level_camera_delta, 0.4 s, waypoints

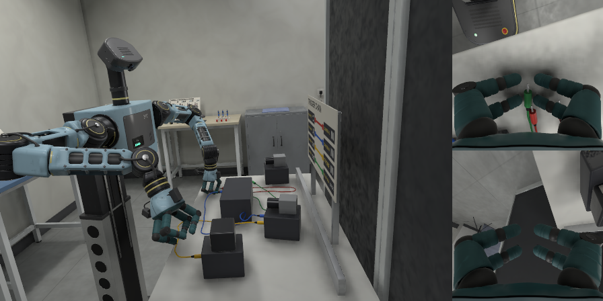R -128 390 633, 43 82 -37, 53 11 84, 16, tips 19 -16 109, 19 16 109, -19 16 109, -19 -16 109. L -118 591 1377, -4 100 2, 37 0 93, 15, tips 19 16 109, 19 -16 109, -19 -15 109, -19 16 109. Base. Camera 1434, -2 26 97, 100 8 0

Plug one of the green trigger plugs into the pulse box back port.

R501500500500500500501t500500500i500500500m500500500r500500500 L500502500500500499488t500493500i500507500m500504501r500496501 B500500500
